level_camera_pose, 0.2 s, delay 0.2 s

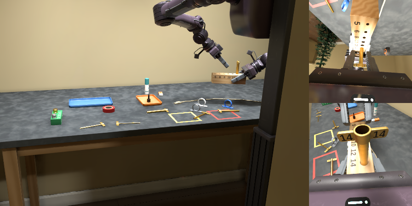R 438 402 1705, -85 53 6, 7 1 100, 50. L 393 323 1710, 70 71 -4, 5 1 100, 28. Base. Camera 543, 1 31 95, 100 -2 0
R609600676415553506507501600050 L598581678570571496505501600028 B500500500

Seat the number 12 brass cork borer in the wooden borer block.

R609600676415553506507500600040 L574583670541591495497507600028
